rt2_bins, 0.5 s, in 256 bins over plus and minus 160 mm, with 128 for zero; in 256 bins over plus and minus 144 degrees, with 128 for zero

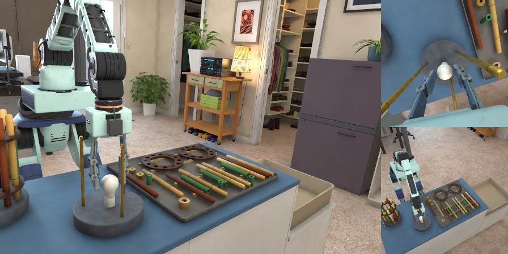R 630 -68 813, 0 0 -100, 13 99 1, 53. Base. Camera 1232 -363 1131, -71 66 -25, 67 74 7

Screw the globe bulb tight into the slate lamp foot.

0 128 127 127 127 128 182 157 128 128 128
